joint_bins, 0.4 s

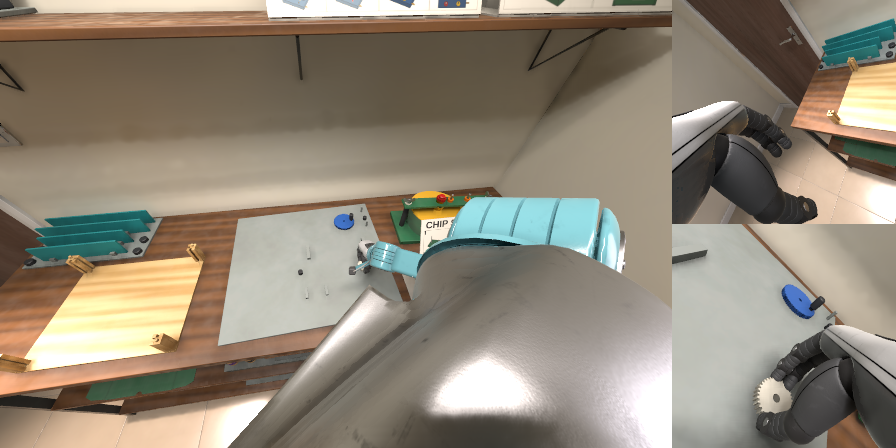R joints -28 35 0 106 -3 -54 67, 285 -447 26, 1 0 -100, 75 -66 1, 34, tips 15 19 124, 24 68 126, 7 69 125. L joints 47 71 -14 122 65 -102 45, 412 401 463, 0 0 -100, -97 -26 0, 60, tips 15 -9 125, 23 -84 126, 7 -85 126. Torso joints 498. Base. Head -49 48. Camera 74 -59 704, 45 -51 -74, -75 -66 0

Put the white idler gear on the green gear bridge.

118 140 141 163 142 97 131 52 127 126 128 128 129 128 128 129 128 128 128 128 128 128 128 128 160 128 128 128 128 128 128 128 128 128 128 128 128 128 128 128
